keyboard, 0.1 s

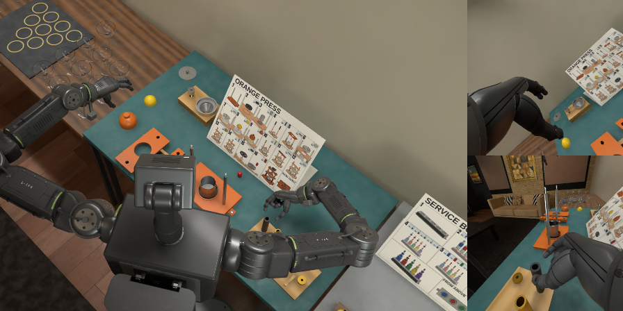R 199 1495 683, -48 71 -52, -74 0 67, 24, tips 13 14 104, 12 64 105, 5 37 62, -9 34 56, -18 33 50. L -307 1246 972, 31 91 28, -67 42 -61, 67, tips 13 1 105, 20 -79 105, 6 -79 105, -9 -34 55, -18 -33 50. Base. Camera 1622, 4 85 52, 100 -5 0

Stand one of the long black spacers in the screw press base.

R> a1 f7 s2
